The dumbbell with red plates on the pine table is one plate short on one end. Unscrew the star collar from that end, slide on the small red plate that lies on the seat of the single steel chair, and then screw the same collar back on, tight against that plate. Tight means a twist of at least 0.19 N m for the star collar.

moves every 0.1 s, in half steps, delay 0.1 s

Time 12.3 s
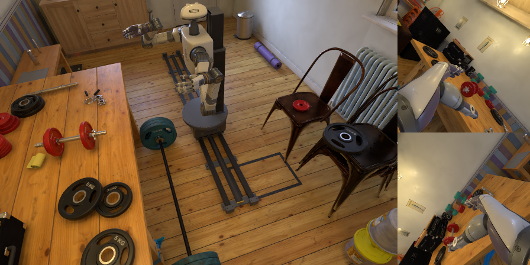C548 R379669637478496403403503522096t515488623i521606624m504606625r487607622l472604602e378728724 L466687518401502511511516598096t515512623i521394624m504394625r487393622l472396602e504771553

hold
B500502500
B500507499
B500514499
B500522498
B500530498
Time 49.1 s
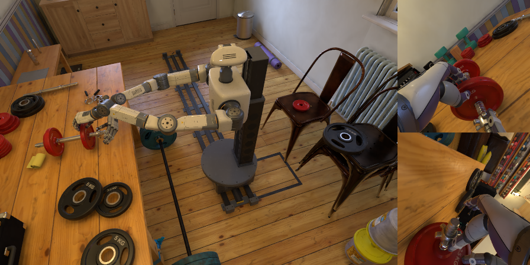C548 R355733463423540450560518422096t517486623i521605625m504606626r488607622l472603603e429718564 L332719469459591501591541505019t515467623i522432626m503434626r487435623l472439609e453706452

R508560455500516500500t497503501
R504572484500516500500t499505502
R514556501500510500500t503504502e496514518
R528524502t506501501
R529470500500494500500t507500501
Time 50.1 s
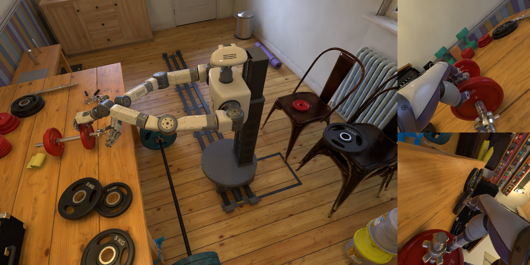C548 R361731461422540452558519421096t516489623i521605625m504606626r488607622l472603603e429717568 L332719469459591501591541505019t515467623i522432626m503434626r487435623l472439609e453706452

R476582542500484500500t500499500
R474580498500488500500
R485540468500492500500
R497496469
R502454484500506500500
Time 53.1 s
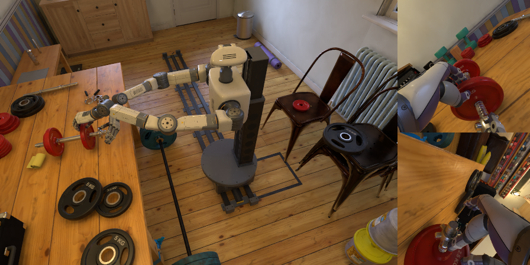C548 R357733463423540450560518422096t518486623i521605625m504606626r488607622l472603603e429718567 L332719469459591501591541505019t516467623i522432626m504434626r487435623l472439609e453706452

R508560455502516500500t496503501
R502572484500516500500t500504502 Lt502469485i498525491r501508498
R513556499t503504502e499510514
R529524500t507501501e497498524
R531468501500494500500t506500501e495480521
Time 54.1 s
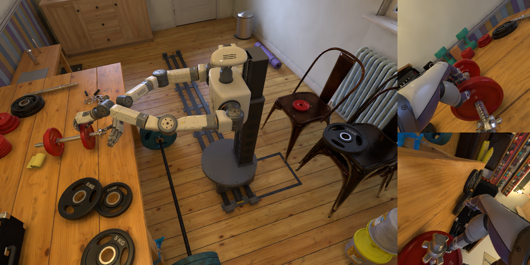C548 R363732461422539452558519421096t515489623i521605625m504606626r488607622l472603603e428715570 L332719469459591501591541505019t516466623i520432626m504434626r487435623l472439609e453706452

R476582542500484498500
R473582500500488500500e505544468
R484554482
R492522490500498500500
hold
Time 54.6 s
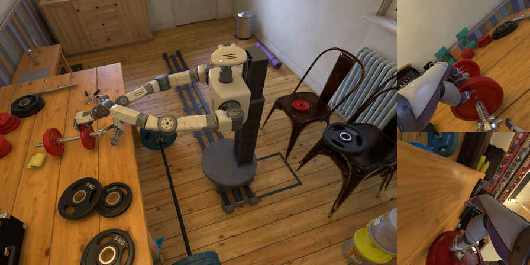C548 R358747470428540442568519429096t515488623i521605625m504606626r488607622l472603603e430727573 L332719469459591501591541505019t516466623i520432626m504434626r487435623l472439609e453706452

R500500502
hold
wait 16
R501488486 Lt501470486i499524492m501514494r501509497
R503474476
R502450482500506500500
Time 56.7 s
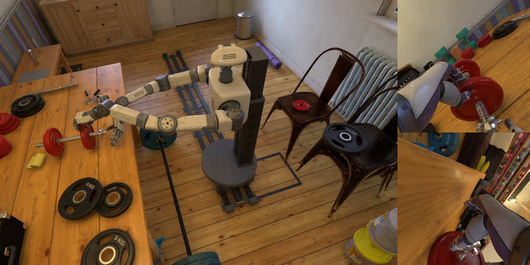C548 R357746470429540442568518429096t515488623i521605625m504606626r488607622l472603603e430727572 L332719469459591501591541505019t516466623i520432626m504434626r487435623l472439609e453706452

R499436494500512500500
R501432476500516502500
R508448446500518502500t497500500
R515486423502518500500t496500500e503466449
R512524427502516500500e506478448
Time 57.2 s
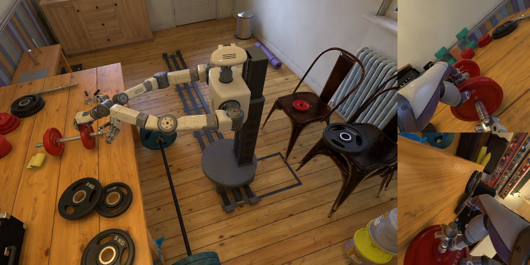C548 R358733463423539450560518422096t517486623i521605625m504606626r488607622l472603603e429718568 L332719469459591501591541505019t515466623i519432626m504434626r487435623l472439609e453706452

R506558454500516500500t497504501e505504468
R502572484500516500500t500505502
R515556499t504504502
R528524502t507501501
R531468501498494500500t506500501
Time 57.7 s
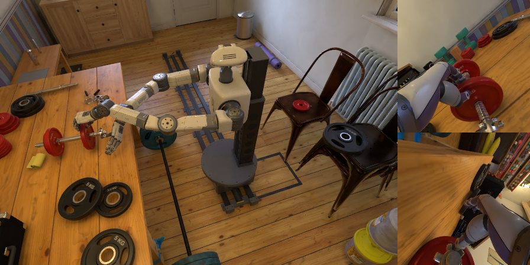C548 R360743453417540461550519415096t510489623i521605625m504606626r488607622l472603603e430717561 L332719469459591501591541505019t515466623i519432626m504434626r487435623l472439609e453706452

R518430510500486500500t505499500
R501424549500480500500t501498500
R488456590500480498500e496504573
R480508606498480500500e500534582
R478554589500482500500t499499500e506552563
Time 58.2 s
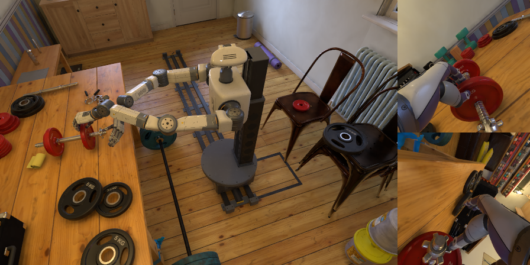C548 R364732462422540452558519421096t516489623i521605625m504606626r488607622l472603603e428715571 L332719469459591501591541505019t515466623i519432626m504434626r487435623l472439609e453706452

R474584543500484500500
R474578496500488500500
R487542468500492498500
R497496469
R499452485500506500500
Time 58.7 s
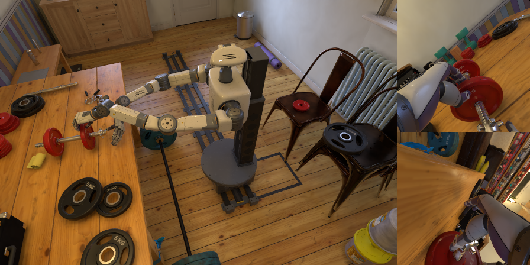C548 R359746470429540442568519429096t515488623i521605625m504606626r488607622l472603603e430727573 L332719469459591501591541505019t515466623i519432626m504434626r487435623l472439609e453706452

R499434496500514500500
R501432476500518502500e494448492
R508448444500518502500e497444469
R513486425502516500500t497499500e502462447
R514526427502516500500t496501500
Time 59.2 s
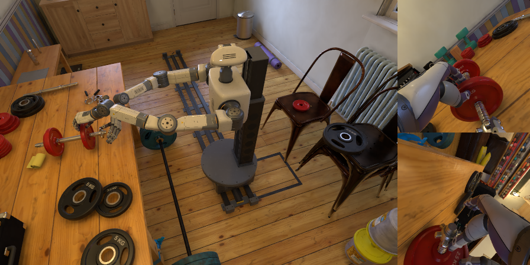C548 R359733463423539450560518422096t517487623i521605625m504606626r488607622l472603603e429717569 L332719469459591501591541505019t515466623i519432626m504434626r487435623l472439609e453706452

R506558454500518500500
R502572484500516500500
R515556499t504503502
R530526503t508500501
R531470501498494500500t507500501 Lt500470487i501524492r501508497
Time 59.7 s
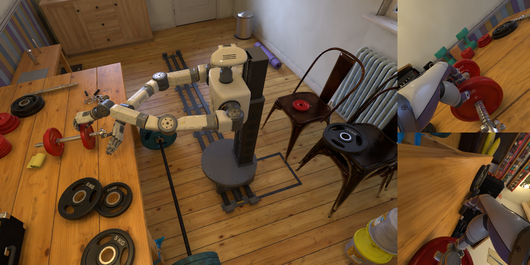C548 R361743454417539460550520415096t510489623i521605625m504606626r488607622l472603603e429717562 L332719469459591501591541505019t516466623i519432626m504434626r487435623l472439609e453706453

R518430512498486500500t505499500e497476524
R501424549500482500500t501499500e494484544
R488454590500480498500e498508573
R481510604500480498500t499499500e501538578
R477554591500482500500
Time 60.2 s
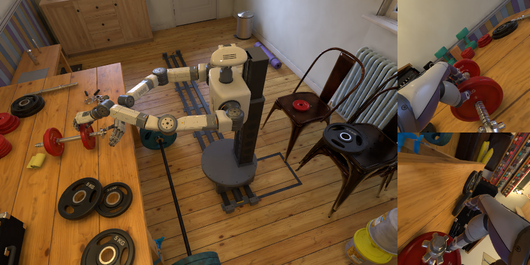C548 R365731462422539452558519421096t516488623i521605625m504606626r488607622l472603603e428714573 L332719469459591501591541505019t515466623i520432626m504434626r487436623l472439609e453706452

R475582539500484500500
R472578496500488500500
R486542470500492500500
R498496471
R502452484500506500500
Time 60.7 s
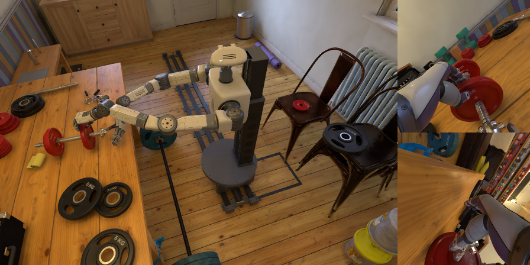C548 R360746470429540442568519429096t515488623i521605625m504606626r488607622l472603603e430726574 L332719469459591501591541505019t515467623i520432626m504434626r487436623l472439609e453706452

R497434493500514500500e493448505
R501432476500518500500t497500500
R508450446500518500500
R515488425500516500500t496500500
R512524427500516500500t495502501
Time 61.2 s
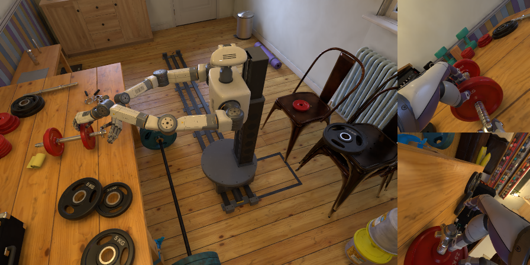C548 R360733464423540450560518422096t518486623i521605625m504606626r488607622l472603603e428716571 L332719469459591501591541505019t515467623i520432626m504434626r487436623l472439609e453706452

R506558454502516500500
R502570484502516500500e504506493
R513556499500510500500t504504502e498498508
R528524502t508501502
R530468503498494500500t508500501
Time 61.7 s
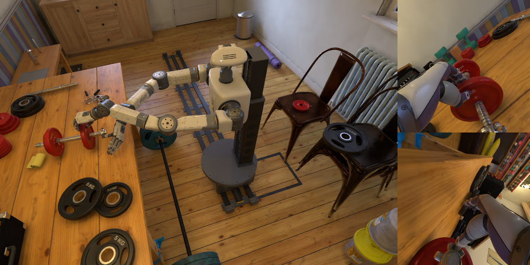C548 R363743454417539460550520415096t509490623i521605625m504606626r488607622l472603603e429715563 L332719469459591501591541505019t515467623i520432626m504434626r487435623l472439609e453706452

R518430512500486500500
R501426549500482498500t501498500
R488456590500480498500
R480508606500480500500t499499500
R478554589500482500500e506558563
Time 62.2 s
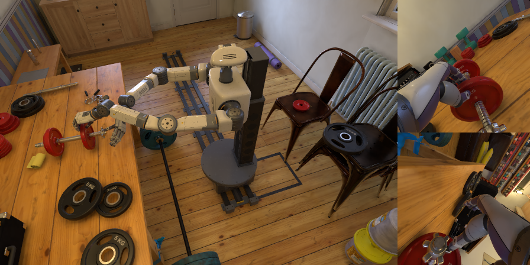C548 R366732462422540452558519421096t516488623i521605625m504606626r488607622l472603603e428713574 L332719469459591501591541505019t515467623i520432626m504434626r487435623l472439609e453706452

R474582541500484500500t499499500e507564514
R474580498500488500500e505554470
R484556482500492500500e504536464
hold
R498502502500500500500
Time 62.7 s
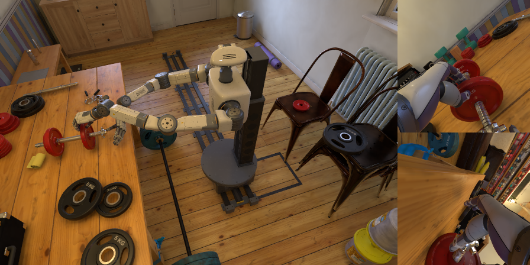C548 R361747471428539442568519429096t515487623i521605625m504606626r488607622l472603603e430726576 L332719469459591501591541505019t515467623i520432626m504434626r487436623l472439609e453706452

R500500500
hold
R502492492
R502482480
R503462476500504498500
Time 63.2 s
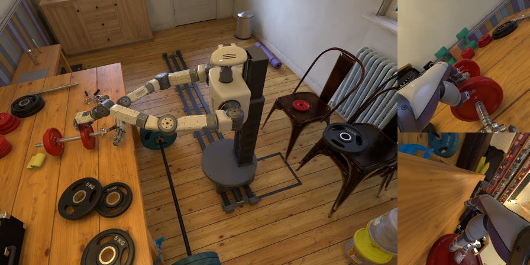C548 R361746471428539442568519429096t515487623i521605625m504606626r488607622l472603603e430726576 L332719469459591501591541505019t515467623i520432626m504434626r487435623l472439609e453706452

R498442489500510498500
R499430485498516500500
R504436462500516502500e495440478 Lt499470486
R513468433500516500500t496500500
R513504423502516500500t496501500
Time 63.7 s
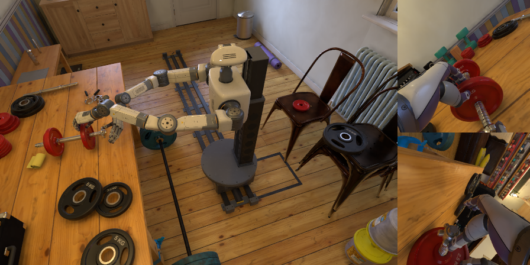C548 R361734465424540449561518423096t518487623i521605625m504606626r488607622l472603603e428716573 L332719469459591500591541505019t515467623i520432626m504434626r487436623l472439609e453706452

R510544439500516500500t496503501
R503568470500516500500
R507566495500514500500t500505502
R522542501t505503502
R531496501500498500500t506501501e496480516
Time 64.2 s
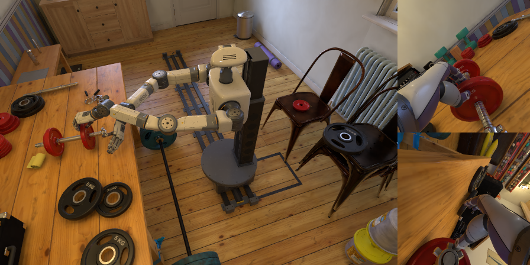C548 R363742454417540460550519416096t509489623i521605625m504606626r488607622l472603603e429714564 L332719469459591501591541505019t515466623i520432626m504434626r487435623l472439609e453706453

R524446501500490500500t506499501e500472518
R510424529500484500500t503498500e498484536
R496436571498480498500e497506567
R483480601498480498500t499498500e500532584
R479532604500480500500e505556579
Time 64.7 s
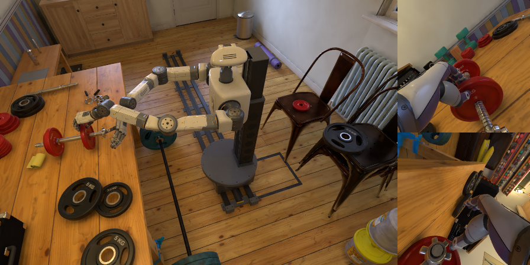C548 R368732459421540453557519420096t516489623i521605625m504606626r488607622l472603603e428710572 L332719469459591501591541505019t515466623i520432626m504434626r487435623l472439609e453706452

R476572568500482500500e507568543
R473584519500484500500e506566491
R478562479500490500500e503546458
R491520465
R499472475500504500500
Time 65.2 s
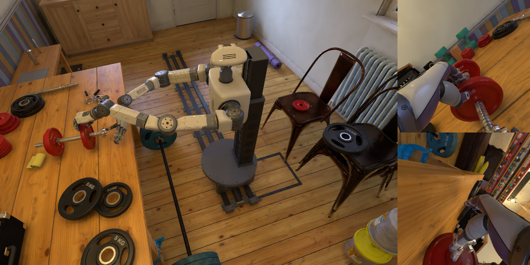C548 R362745471429540442568518429096t515488623i521605625m504606626r488607622l472603603e429724578 L332719469459591501591541505019t515466623i520432626m504434626r487435623l472439609e453706452

R499440494500510500500
R499430487500514500500
R505438460500516500500
R513466433502518500500t496499500e498450452
R515506423502518500500t495501500e501460443
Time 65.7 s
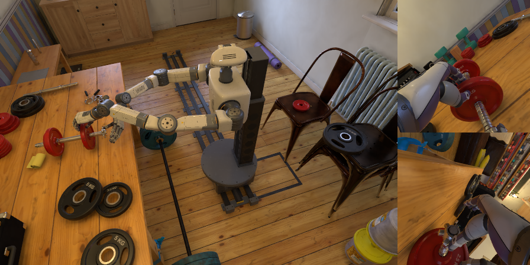C548 R362734465424540448562518423096t518487623i521605625m504606626r488607622l472603603e428716574 L332719469459591501591541505019t515466623i520432626m504434626r487435623l472439609e453706452

R509542441500516500500
R503570470500516500500
R506566493500514500500t501504502
R523544499t506503502
R533494499500498500500t507501501
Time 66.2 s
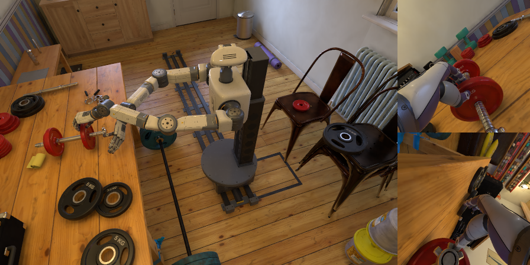C548 R364742454417540460550519415096t509489622i521605625m504606626r488607622l472603603e429712564 L332719469459591501591541505019t515466623i520432626m504434626r487435623l472439609e453706452

R526444502500488500500t506499500
R508424528500484500500t502498500
R494438572498480500500e497502567 Le501504496
R485482601500480500500t499499500
R479532602500480500500
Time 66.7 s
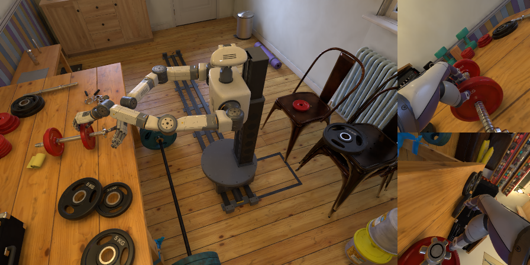C548 R369732460421540453557519420096t516488623i521605625m504606626r488607622l472603603e428709573 L332719469459591501591541505019t515466623i520432626m504434626r487435623l472439609e453706452

R477570567500482498500t500499500
R472586516500486498500
R478562479500490500500
R491522465
R501472478500504500500e496476483
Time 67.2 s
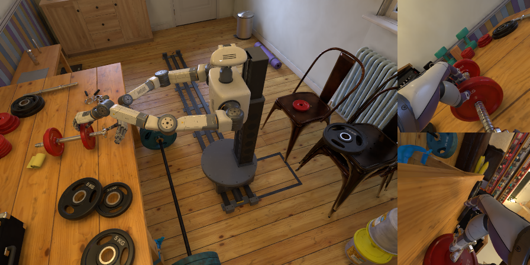C548 R363745471429540442568518429096t515487623i521605625m504606626r488607622l472603603e429724579 L332719469459591501591541505019t515466623i520432626m504434626r487435623l472439609e453706452

R499440494500512500500e495452503
R499430487500516500500e494438499
R505438460500516500500t497500500e496436474
R513468433500516500500t496500500e497452450
R514504421500516502500t495501500e501470439
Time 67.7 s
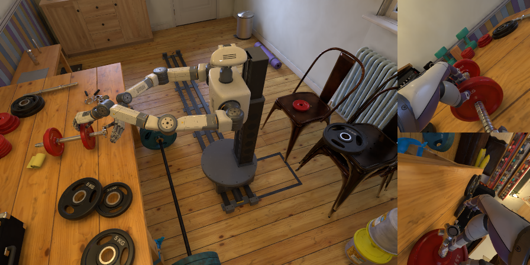C548 R363734466424540449561518423096t518487623i521605625m504606626r488607622l472603603e428714575 L332719469459591501591541505019t515466623i520432626m504434626r487435623l472439609e453706452

R510544439502516500500
R502568472502516500500t498504502
R508566494500514500500
R525544499t505503502
R533496499498498500500t507501501
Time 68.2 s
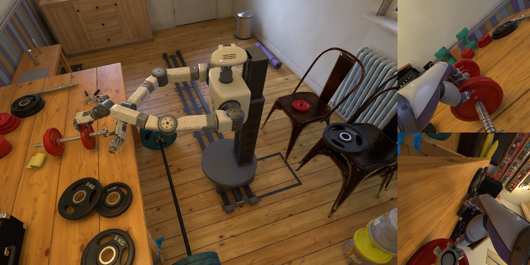C548 R365742454417539460550519416096t508489623i521605625m504606626r488607622l472603603e429710565 L332719469459591501591541505019t515466623i520432626m504434626r487435623l472439609e453706452

R526444502500490500500t506500501
R507424530500484498500t503498500
R494436572500480498500t500498500e499506569
R483482601500480500500e499532586
R479532602500480500500e505562579
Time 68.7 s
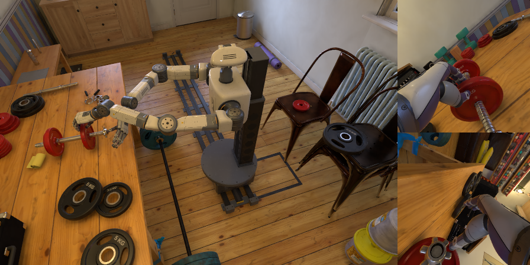C548 R370732460421540453557519420096t516489623i521605625m504606626r488607622l472603603e428708574 L332719469459591501591541505019t515466623i520432626m504434626r487435623l472439609e453706452

R477572567500482500500e507580543
R471586518500486500500e506576493
R478568487500490500500e502552466
R489538483
hold
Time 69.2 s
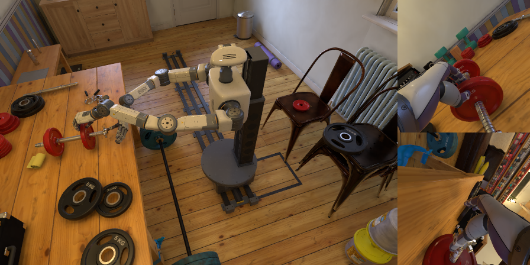C548 R364745472428540443568519429096t515488623i521605625m504606626r488607622l472603603e429723580 L332719469459591501591541505019t515466623i520432626m504434626r487435623l472439609e453706452

hold
hold
R501488488
R502474480500502500500
R502450484500506500500
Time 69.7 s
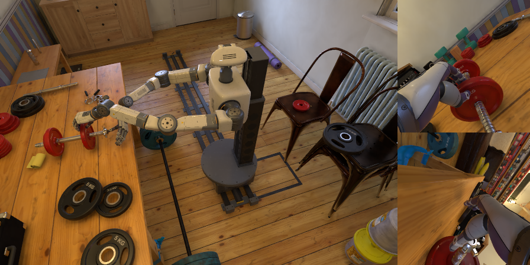C548 R364746471429540442568519429096t515488623i521605625m504606626r488607622l472603603e429723579 L332719469459591501591541505019t515466623i520432626m504434626r487435623l472439609e453706452

R499436494500512500500t499499500
R501430476500516500500e495434487
R508448446500518500500t496499500
R513486425500516500500t496500500
R512526427500516500500t496501500
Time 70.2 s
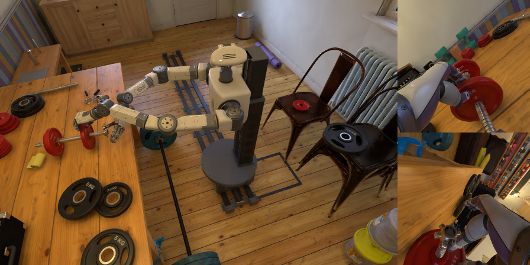C548 R364732464423540450560518422096t517486623i521605625m504606626r488607622l472603603e428711575 L332719469459591501591541505019t515466623i520432626m504434626r487435623l472439609e453706452

R506558454500516500500t497503501
R502570484500516500500t500505502e503494486
R515556499500510500500t503504502e500484500
R529524500t507501501e500476508
R531468501500494500500t507500501e500474516 Li501523492r500507497
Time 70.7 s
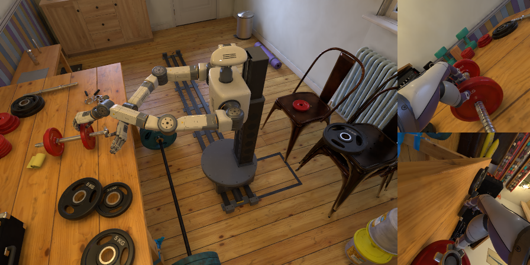C548 R367743455417539460550519415096t510489623i521605625m504606626r488607622l472603603e429708566 L332719469459591501591541505019t515466623i520432626m504434626r487435623l472439609e453705452

R518428512500486500500t506499500e500484529
R501426549498482498500t502498500e497508557
R490456590498480498500t499499500e499530586
R481508604500480500500
R478554589500480500500
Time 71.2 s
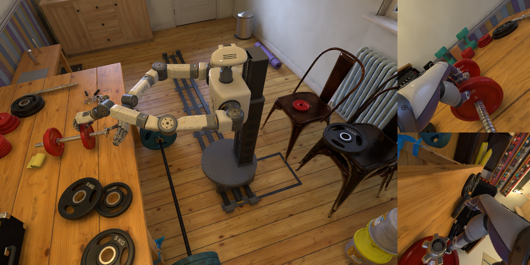C548 R370732463422540452558518421096t516488623i521605625m504606626r488607622l472603603e428707577 L332719469459591501591541506019t515466623i521432626m504434626r487435622l472439609e453706452

R475582539500484500500
R472580498500488500500
R486540470
R499496469
R502450482500506500500e494458488
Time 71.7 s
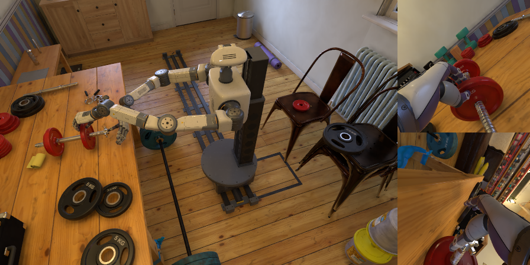C548 R365746471429540442568518429096t515488623i521605625m504606626r488607622l472603603e429723580 L332719469459591501591541506019t515467623i522432626m504434626r487435622l472439609e453706452

R497432493500514500500e496440501
R502430472500518500500e494430482
R510450439500518500500t495500500e498434454
R514498421502518500500t495500500
R510534428500518500500
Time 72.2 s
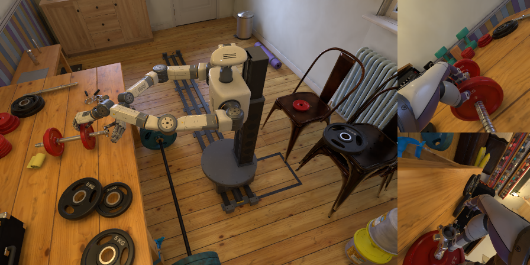C548 R366733464423540450560518422096t517486622i521605625m504606626r488607622l472603603e428710575 L332719469459591501591541506019t515467623i522432626m504434626r487435622l472439609e453706452

R504568464500518500500t497503501
R500574498500516500500t501504502
R511558513500510500500t505503502
R526532510500504500500t507506502i500495501m500494500r500494500l500495503
R519506515500504508500t506511501i500488501m500488500r500488500l500491504e500486520
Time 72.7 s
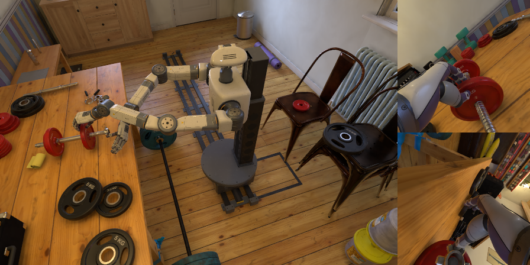C548 R367744456417539461549519415096t509491623i521605625m504606626r488607622l472603603e429706567 L332719469459591501591541505019t515467623i522432626m504434626r487435622l472439609e453706452

R503490525502508519500t503505500i500489500l500496502e498514534
R487482538502510527500t501503500i500494499m500496500r500496500l500497502e496542544
R482478543503512531500t500502500m500496500r500497500e496552544
R478474544503514533500t499505500m500498500
R477472546503514533500t498508500i500496501m500496500
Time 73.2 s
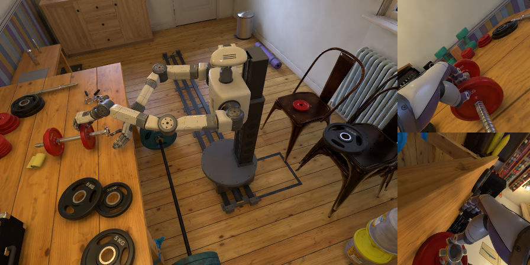C548 R368742463409526467540527412075t518504625i521592625m504595626r488595622l472594607e428710575 L332719469459591501591541505019t515467623i522432626m504434626r487435622l472439609e453706452

R483480541503512531500t500516500i500492501m500495500
R481480539503512531500t499495500i500501500m500499500
R479484530501510525500t498485499m500501500
R474486517t496475499i500505499
R477496501t499490499
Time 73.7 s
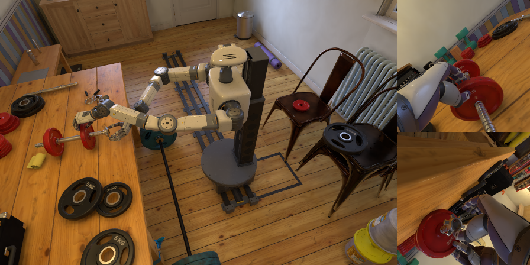C548 R363736473403502478521537409068t516508625i521591626m504591626r488593622l472594607e429720583 L332719469459591501591541506019t515467623i522432626m504434626r487435622l472439609e453706452

R479500495t500499500
R484502496
Rt500503500
hold
Rt500501500i500499500m500499500l500498501
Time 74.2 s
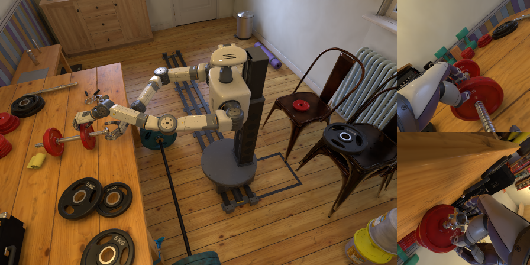C548 R358735473402500478521537409077t515500624i521592625m504592626r488593622l472594607e429720581 L332719469459591501591541505019t515467623i522432626m504434626r487435622l472439609e453706452

Rt500505500i500495500m500495500r500496500l500490502
Rt500505500
Rt500505500i500495500m500495500r500496500
Rt500505500i500495500m500495500r500496500l500496500
Rt500505500i500495500m500495500r500496500l500495500
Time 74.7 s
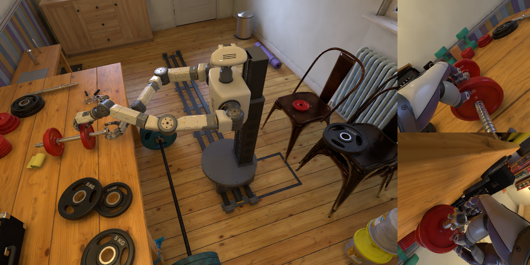C548 R359735473402500478521537409065t515506624i521587625m504586626r488589622l472584609e429720581 L332719469459591501591541505019t515467623i522432626m504434626r487435622l472439609e453706452

Rt500505500i501500500m500495500r500496500
Rt500505500i500501500m500495500r500496500l500496500
Rt500504500m500495500r500495500l500495500
Rt500504500m500500499r500495500
Rt500504500r500495500l500495500
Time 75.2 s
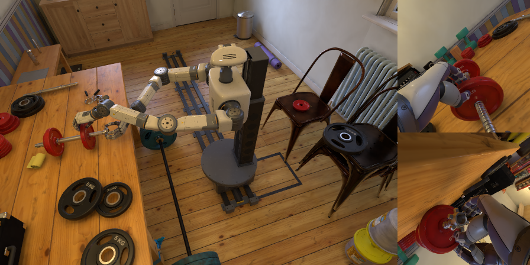C548 R359735473402500478521537409055t515513624i521586625m504581626r488582622l472576609e429720581 L332719469459591501591541505019t515467623i522432626m504434626r487435622l472439609e453706452

Rt500504500r500495500l500495500
Rt500504500r500495500l500495500
Rt500504500r500495500l500495500
Rt500504500m500500501r500494500l500495500
Rt500504500r500494500l500495500
